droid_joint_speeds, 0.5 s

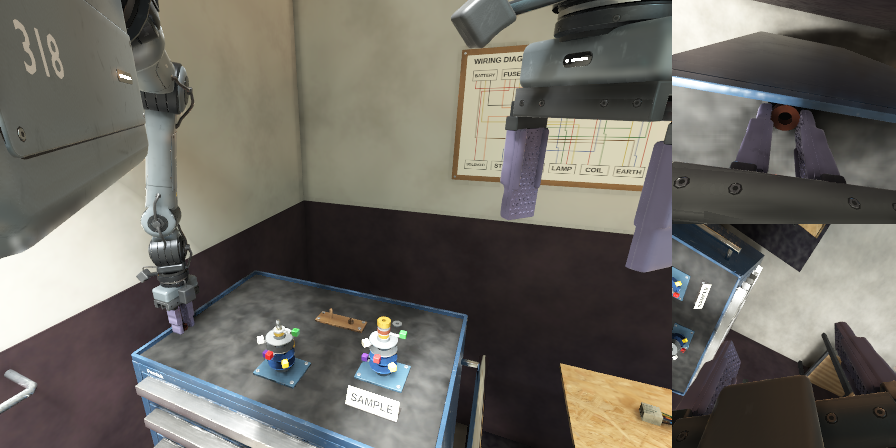R joints 147 6 -138 122 -30 32 -162, 387 -64 455, 0 0 -100, 0 -100 0, 94. L joints 21 82 -122 83 11 0 51, 1 611 14, 0 0 -100, 68 73 0, 25. Torso joints 768. Base. Camera 149 -244 542, 28 90 -33, 95 -31 -3

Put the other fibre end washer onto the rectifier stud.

[0.00, 0.00, 0.00, 0.00, 0.00, 0.00, 0.00, 0.00, 0.21, 0.33, 0.20, 0.56, -0.40, -0.25, -0.16, 1.00, 0.000, 0.000, 0.000, 0.000]
